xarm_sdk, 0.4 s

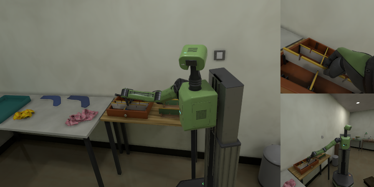R 460 -645 94, 14 -15 -98, -39 -92 8, 0, tips 15 40 124, 24 54 126, 5 55 125, -10 36 63. Base. Camera 348 988 1068, 0 -88 -48, -99 7 -12
arm.set_servo_cartesian([460.1, -644.6, 93.7, 175.1, -10.9, -22.1])
arm.set_gripper_position(0)
arm.move_thumb(15.0, 40.0, 124.2)
arm.move_index(24.2, 54.3, 125.8)
arm.move_middle(5.4, 54.7, 125.4)
arm.move_ring(-10.1, 36.3, 63.2)
base.move(0.0, 0.0, 0.0)

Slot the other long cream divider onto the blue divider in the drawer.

arm.set_servo_cartesian([461.8, -645.1, 87.3, 175.0, -11.5, -21.6])
arm.move_thumb(17.1, 59.9, 116.2)
arm.move_index(21.2, 42.5, 120.9)
arm.move_middle(5.2, 45.4, 120.8)
arm.move_ring(-10.1, 36.3, 63.3)
base.move(-0.2, 0.0, -0.1)
